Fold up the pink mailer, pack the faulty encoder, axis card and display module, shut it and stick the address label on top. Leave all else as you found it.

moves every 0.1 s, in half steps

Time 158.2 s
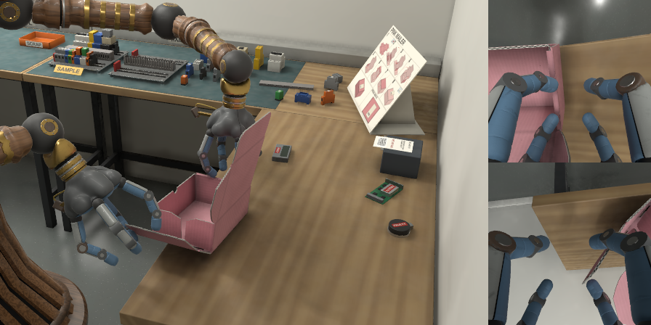C529 R447676489561577481576450541090t500446679i555498679m500555679r445500679e327619432 L495686579494599485466512593067t500543679i541504678m497457678r456501679e446614679

R534478543526496518500i500503499e551474510 Li506498503
R536488541522496525500 Li507498503m506489504
R535496537521496529500i501507499 Li507497503
R535504532521498531500i502507500m499496500
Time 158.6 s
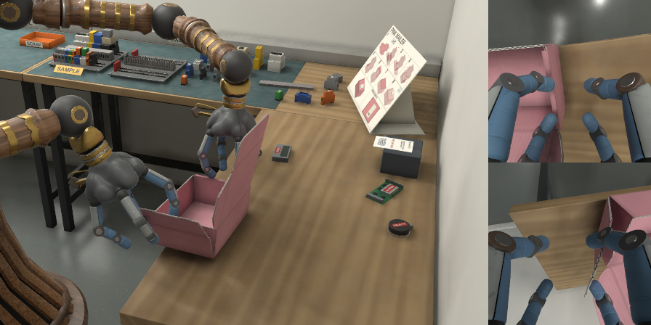C529 R454674497546589496583459537095t500446679i553493678m501561679r445500679e339613435 L495686578494599485466512593069t500543679i545499679m500455679r456501679e446614679

R533512530521498531500m498493500 Lm504490503
R532520528521496531500i503509501m498491500
R530524525521496531500i503515501m497489499 Li501504501m502493502
R531528523521496531500i504516501m496487499e567508535 Li499505501m501496502
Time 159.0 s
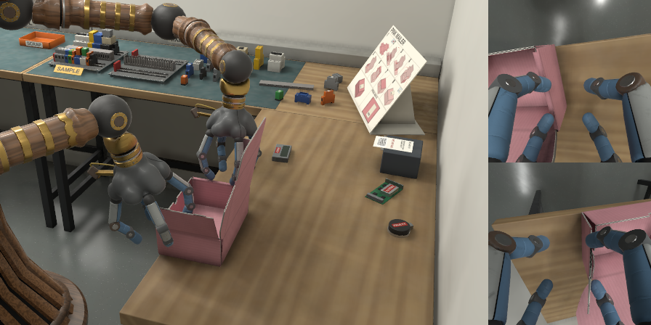C529 R460678503525596511589472537091t500446679i554500679m501556679r445500679e351614440 L495686578495599485466513593073t500543679i548496680m503451680r456501679e446614679

R528528520517498528500i504516501 Li498506501m500497502
R513516512510500515500i500499500m500499500 Lm499499502
R501504504i499494500m501503500 Li496507500m499499502
R498498501500500500500m501504500 Li495507500m498500502
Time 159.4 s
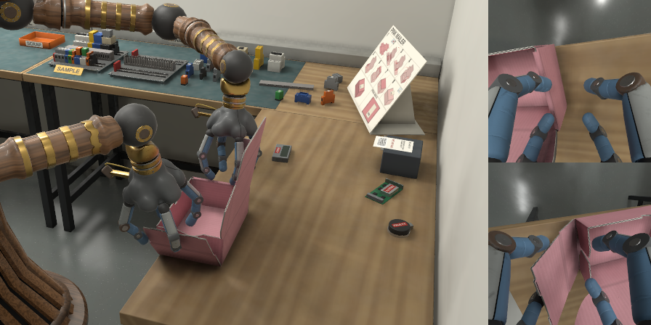C529 R462681506516597518591479536088t500445679i556502679m500553679r445500679e359615444 L495686578494599484466513593072t500543679i547498680m502452680r456501679e446614680

Li495508500m498501502
Li496507500m498501501
Li499499499m497502501
Li500496499m496503501
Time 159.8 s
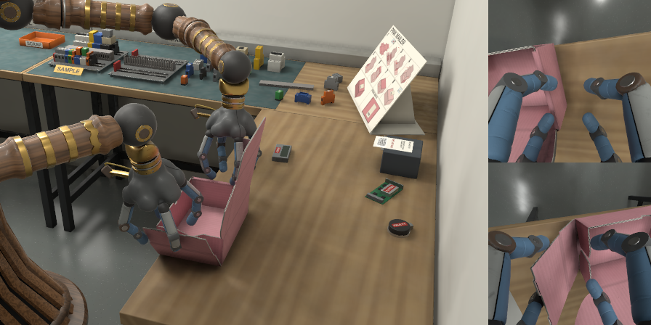C529 R462681506515597518591479536089t500445679i555500679m500554679r445500679e359615445 L495687578496599484466514593072t500543679i543504679m503452679r456501679e446614680

R499500498
R500500484499494502500t500500499 Lm495504501
R502500469499488502500 Lm495505501
R502498463501486502500 Lm495505501
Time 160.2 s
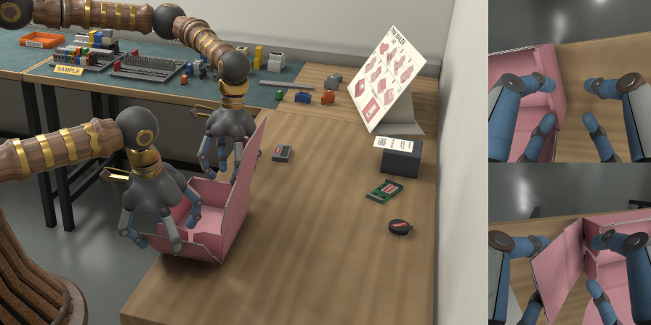C529 R463681501513597519589480541089t500445678i555500679m500554679r445500679e359615444 L495687578496599484467514593070t500543679i543501679m501454679r456501679e446614680

R501498461501486502500 Li501499500m495505501
R499496458506490500500 Li501498500
R498494454511496497500t500500501e478512490
R496492447514500496500e469510485 Li502497501m496503501
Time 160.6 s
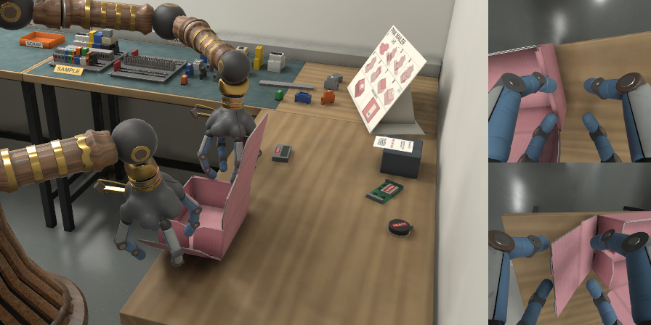C529 R462680491513596526586477545090t500445679i555500679m500554679r445500679e355616442 L495686578496599484467514593068t500543679i542502678m500456679r456501679e446614680

R494494446514500496500 Li503497501
R491500435521500493500 L495512503512498503500i503496501
R489506426527500491500 L497502503516498502500i504496501e511478460
R487518420532502490500 L496490501516500500500
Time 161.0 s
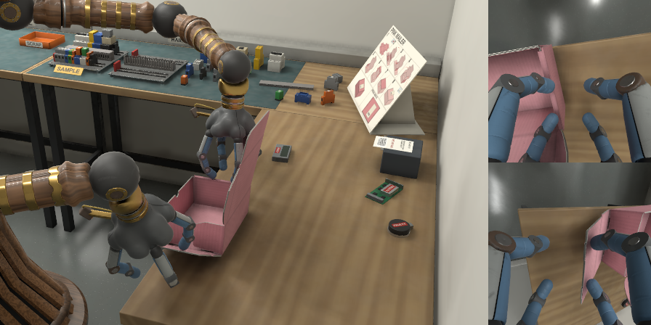C529 R461680476518589542584464540089t500445679i555500679m500554679r445500679e346623439 L495686578496599489466509594066t500543679i544498679m498458679r456501679e447612678

R486526423534502491500 L490482499517498499500m499501501
R486540432534500491500e484560512 L465478499513490499500i500501500m501500500
R488548445532500490500e501552517 L438482499507484498500i499502500m503498499
R492532469519500493500 L423488501503480497500m503498499
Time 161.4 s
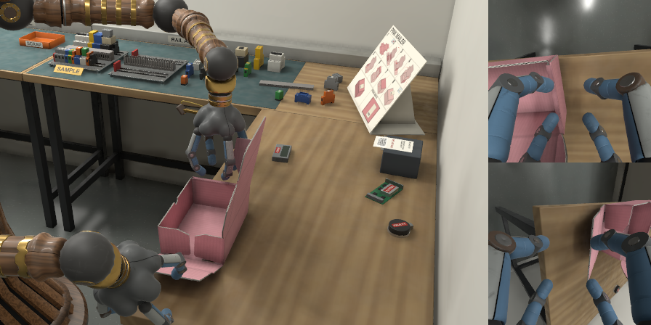C529 R459689463523575563582450529089t500445679i555500679m500554679r445500679e340636441 L486682578499600496459503591066t500543679i545499679m498458679r456501679e447607677

R498510493 L423490499502482499500e497496510
R499498504 L443492495502500501500e501494496
L467496491501520502500
R499500502499502502500 L482498489503530503500
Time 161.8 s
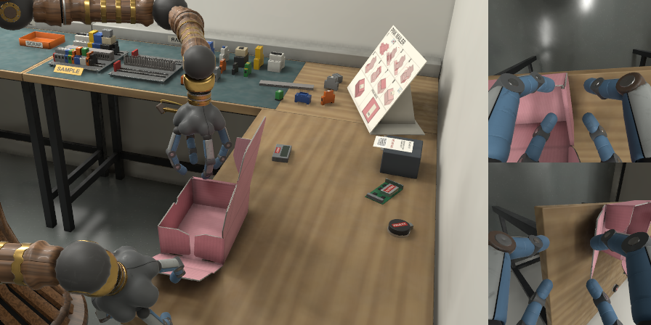C529 R459690463523574563581450529089t500445679i555500679m500554679r445500679e340638441 L475681576499600498463502593068t500543679i544500679m500457679r456501679e447606679

L489494487504534501500
L491496489502534501500
L490496491502534501500e505496476
L490496491502536501500e505492476
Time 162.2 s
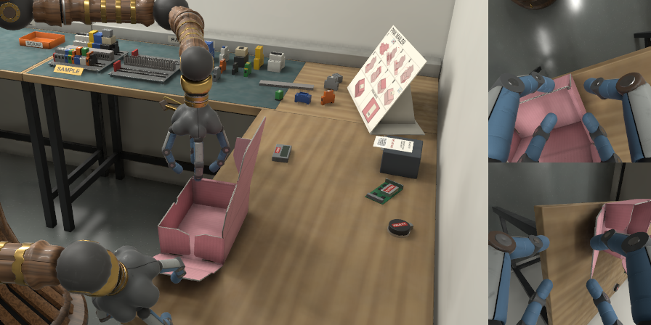C529 R459689463523574563582450529089t500445679i555500679m500554679r445500679e340637441 L473680573498600501488499599068t500543679i544500679m500456679r456501679e448605675

L491496489502536501500
L491498489503534503500
L491498489504534501500
L491496489502534501500
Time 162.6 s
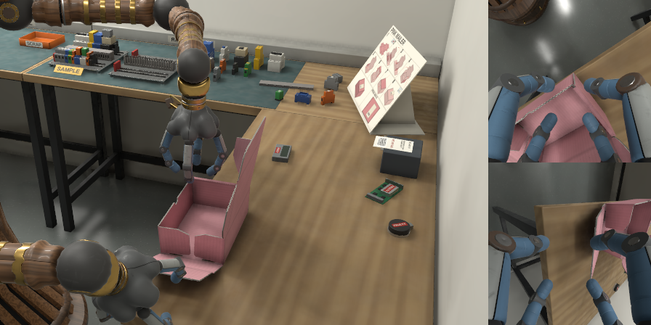C529 R459689462523574563582450529089t500445679i555500679m500554679r445500679e340637441 L472680570498600504515497599068t500543679i544500679m500456679r456501679e449603670

L490496491502532501500
L493498496502520501500e502494486
Re509500505 L496498499500506500500
hold
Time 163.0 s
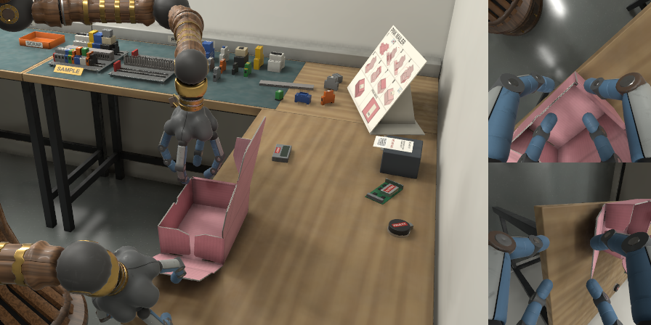C529 R459689462523574563582450529089t500445679i555500679m500554679r445500679e340638441 L471679569498600505527496596068t500543679i544500679m500456679r456501679e449602668

hold
hold
hold
hold
R499496502
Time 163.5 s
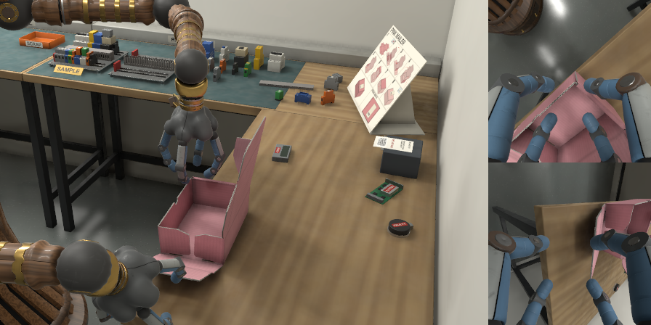C529 R459689463523574563582450529089t500445679i555500679m500554679r445500679e340637441 L471679569498600505527496596068t500543679i544500679m500456679r456501679e449601668

hold
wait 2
Lt500506500i505500500m500494500r494499500
Lt500512500i511500500m500489500r489499500
Lt500516500i516500500m500484500r484500500
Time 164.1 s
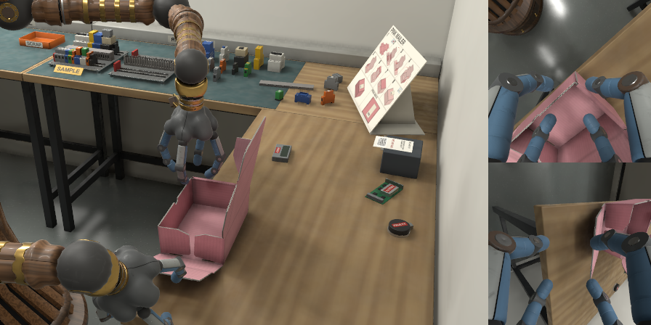C529 R459689462523574563582450529089t500445679i555500679m500554679r445500679e340637441 L471679569498600505527496596077t500549679i548500679m500452679r452500679e449601668

Lt500517500i518500500m500482500r482500500
Lt500518500i519500500m500481500r481500500
Lt500518500i519500500m500481500r481500500
Lt500518500i519500500m500481500r481500500
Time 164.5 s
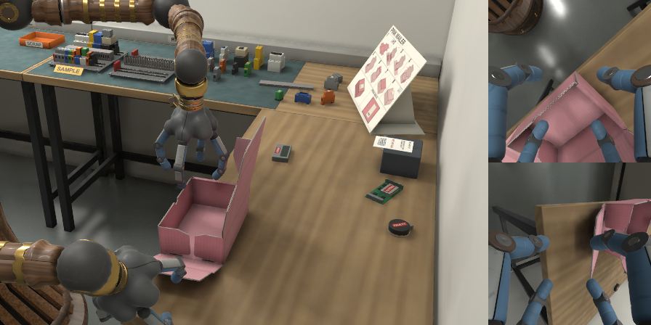C529 R459689462523574563582450529089t500445679i555500679m500554679r445500679e340637441 L471679569498600505527496596121t500571679i570500679m500431679r430500679e449601668

Lt500518500i519500500m500481500r481500500
Lt500517500i519500500m500481500r481500500
L501504502t500518500i519500500m500481500r481500500
R499506502498498501500 L517532499500498500500t500516499i518500499m500481499r481500499
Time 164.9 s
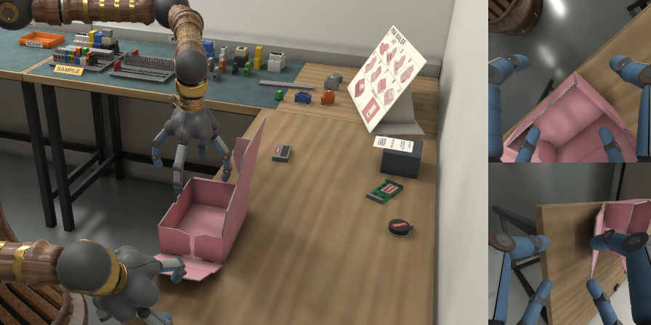C529 R459689462523574563582450529089t500445679i555500679m500554679r445500679e340637441 L471680569498600505527496596166t500593680i593500680m500408679r407500679e449602668

R501516502495498503500 L533562495t500514500i517500499m500483499r483500499
R505520504493498504500 L526584497
R505520504493498504500 L511588499t500507500
R503518503493496504500 L501574502
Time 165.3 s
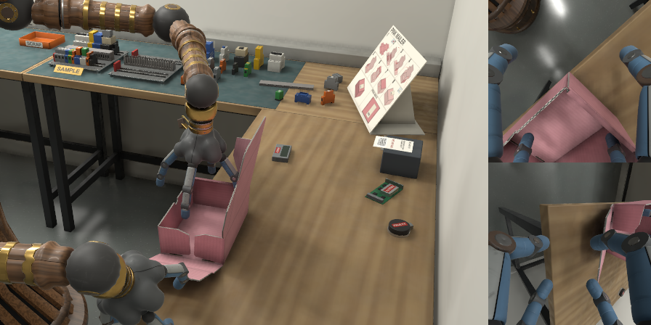C529 R460694462520578560583454532089t500445679i555500679m500554679r445500679e343637442 L476696568497600505526496596196t500607679i610500679m500391678r390500678e449612664

R501518502493498502500 L499552502e497530489
R502518507493498502500 L499538504e498516493
R503516513495498503500 L498530501
R508510525 L497518503
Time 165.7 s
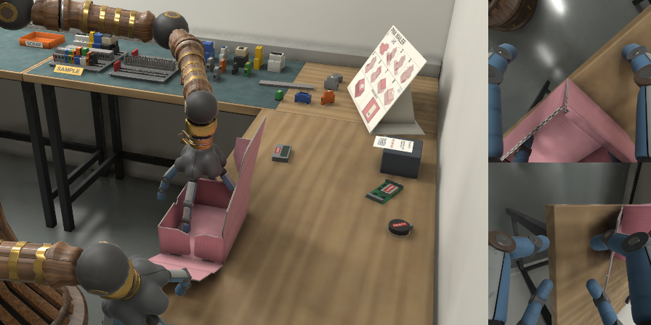C529 R461698463517580557583457536089t500445679i555500679m500554679r445500679e346637444 L476705568498600503526497597196t500610679i610500679m500390678r390500678e448616664

R509506534e517500507 L497516503m500500501r500500501
R512496541502500499500
R512482541507500498500 Lr501500501
R512472545509500498500
